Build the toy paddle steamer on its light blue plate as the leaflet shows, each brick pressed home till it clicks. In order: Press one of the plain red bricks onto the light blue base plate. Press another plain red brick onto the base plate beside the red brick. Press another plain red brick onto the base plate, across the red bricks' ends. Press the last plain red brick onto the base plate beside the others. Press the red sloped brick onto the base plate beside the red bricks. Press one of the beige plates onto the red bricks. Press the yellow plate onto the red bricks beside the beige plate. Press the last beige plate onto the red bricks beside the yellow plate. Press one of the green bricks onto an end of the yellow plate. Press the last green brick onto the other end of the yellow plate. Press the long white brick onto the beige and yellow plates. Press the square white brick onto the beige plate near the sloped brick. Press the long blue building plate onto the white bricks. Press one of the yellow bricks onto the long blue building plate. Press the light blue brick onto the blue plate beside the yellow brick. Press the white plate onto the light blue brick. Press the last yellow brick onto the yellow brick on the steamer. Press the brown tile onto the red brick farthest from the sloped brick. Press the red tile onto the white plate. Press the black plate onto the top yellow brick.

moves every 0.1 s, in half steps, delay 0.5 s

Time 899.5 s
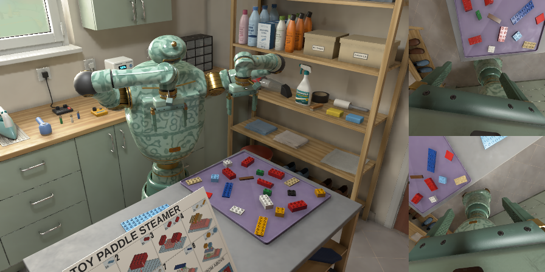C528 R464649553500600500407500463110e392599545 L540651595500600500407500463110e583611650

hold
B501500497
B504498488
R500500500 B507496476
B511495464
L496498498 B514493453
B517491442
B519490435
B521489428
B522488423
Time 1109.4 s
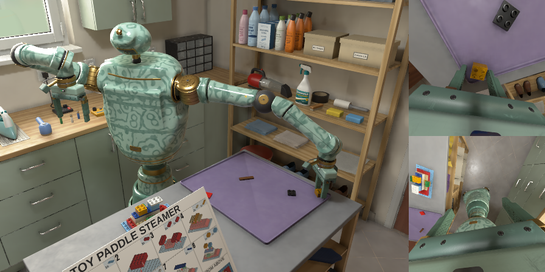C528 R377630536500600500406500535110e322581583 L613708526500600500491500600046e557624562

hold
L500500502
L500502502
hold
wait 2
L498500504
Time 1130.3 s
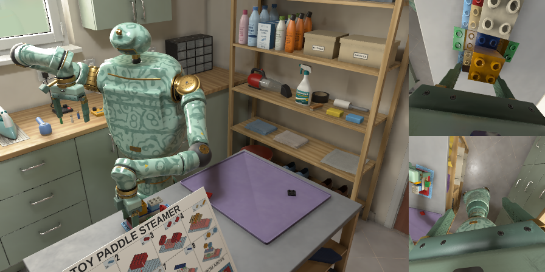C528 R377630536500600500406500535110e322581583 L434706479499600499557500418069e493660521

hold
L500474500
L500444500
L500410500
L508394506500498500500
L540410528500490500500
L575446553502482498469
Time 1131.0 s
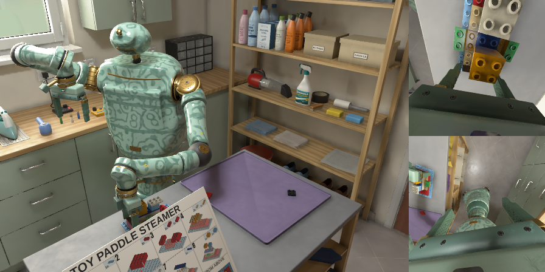C528 R377630536500600500406500535110e322581583 L434704480499600498557499418069e493659521

L599476569504476498500
L607492575504474500500
L609502579504474500500
L609504579504474498500
L609510577504472498500
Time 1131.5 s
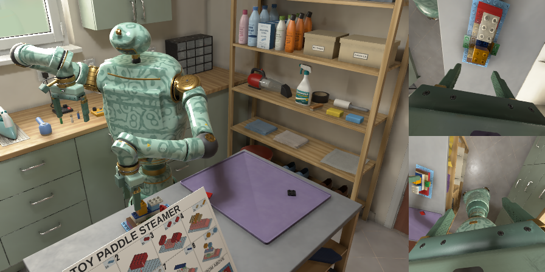C528 R377630536500600500406500535110e322581583 L439684483499600497561499421069e499648516

L609516577504472500500
L607532575502472500500
L605544575502472498500
L597554569502474498500
L589556563502478500500
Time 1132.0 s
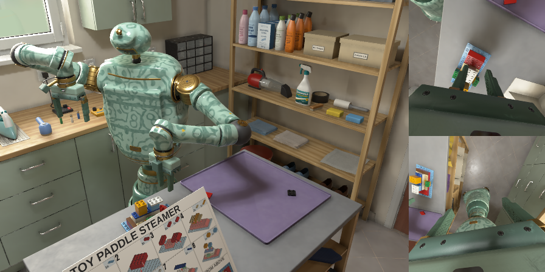C528 R377630536500600500406500535110e322581583 L467683503499600498578499437038e530641528

L567552547502484500500
L544544532502488500500
L520532514500492500500
L508520506
hold
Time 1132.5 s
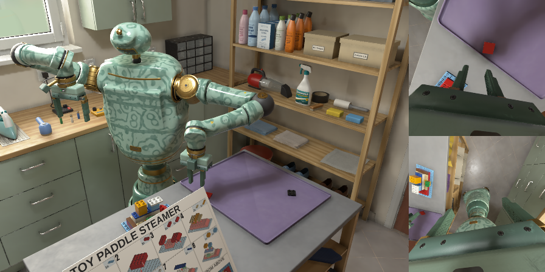C528 R377630536500600500406500535110e322581583 L495695523500600499591500459038e555619557

L500504502
hold
hold
hold
hold
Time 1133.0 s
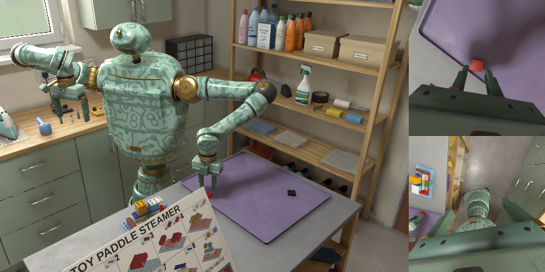C528 R377630536500600500406500535110e322581583 L501702527500600500594500465038e557615560

L500512498500502500500
L500526498
L500534500
L500532500
L500520500
L500508502
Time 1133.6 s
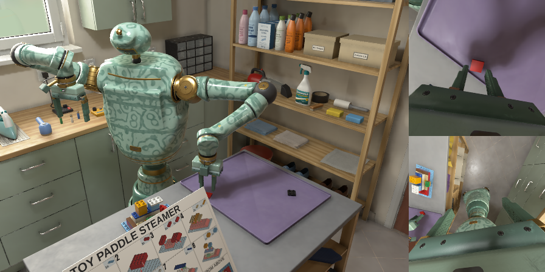C528 R377630536500600500406500535110e322581583 L501703527500600500593500464038e557615560

L500502502
hold
hold
hold
L500500500500500500494
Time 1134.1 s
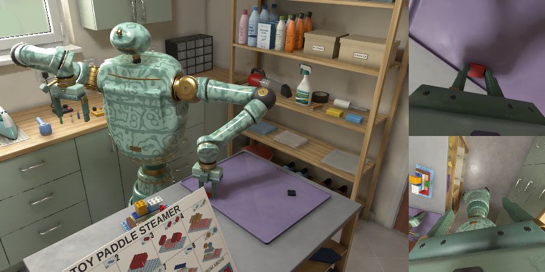C528 R377630536500600500406500535110e322581583 L501710527500600500593500464038e556620558

hold
hold
hold
L500498500500500500489
hold
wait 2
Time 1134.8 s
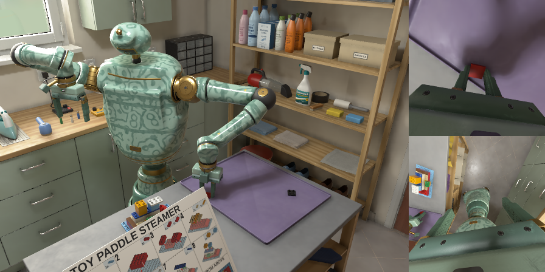C528 R377630536500600500406500535110e322581583 L501710527500600500593500464032e556620557

hold
L500498502
L500484502
L500464500
L486440490500506500500
L462422474500516500500
L436418457502526500500
L417424445502530500500
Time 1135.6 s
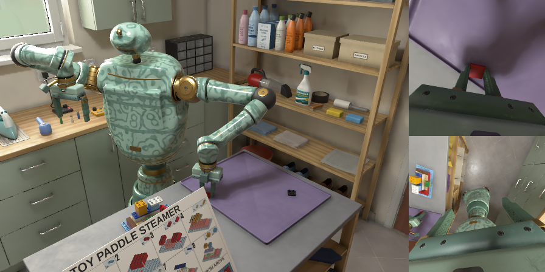C528 R377630536500600500406500535110e322581583 L501710527500600500593500464031e556619558

L407436437502534500500
L399446431500536500500e417590399
L395462427498538500500
L391478425498538500500
L395494429500534500500
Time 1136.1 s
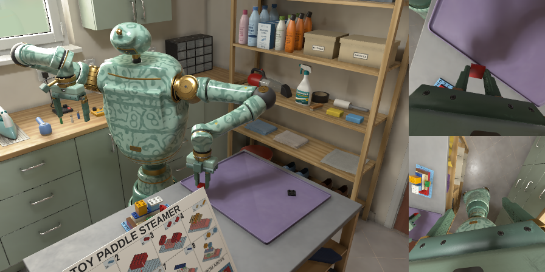C528 R377630537500600500406500535110e322581583 L492693521500600500588500452031e553626552

L403504435498530500500
L427516451498522500500
L460530472498514500500
L484532490498506502500
L496522498
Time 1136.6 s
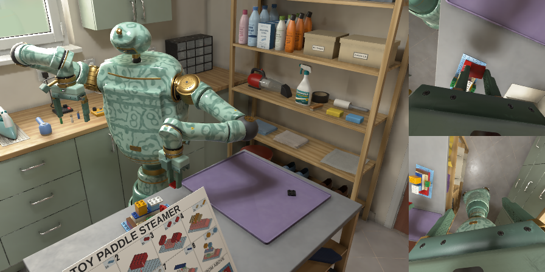C528 R377630536500600500406500535110e322581583 L469683504500600501571500429031e534641532

hold
L498502502
hold
hold
hold
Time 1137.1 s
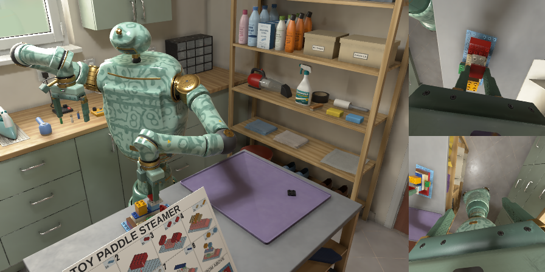C528 R377630536500600500406500535110e322581583 L453688493500600500558500418031e516649523

L500502502
L498504502498502498500
hold
hold
hold
hold
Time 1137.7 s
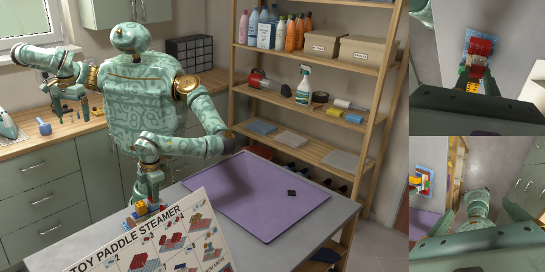C528 R377630536500600500406500535110e322581583 L453689493500600500558500418031e516649523

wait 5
L500504502
L500508502
L500510502
L500512500
L500516500
L500518500
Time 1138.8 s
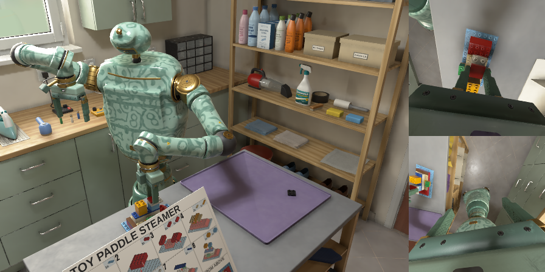C528 R377630536500600500406500535110e322581583 L453690493501600499557499418031e516650523

L500520500
L500524500
hold
L500524502
hold
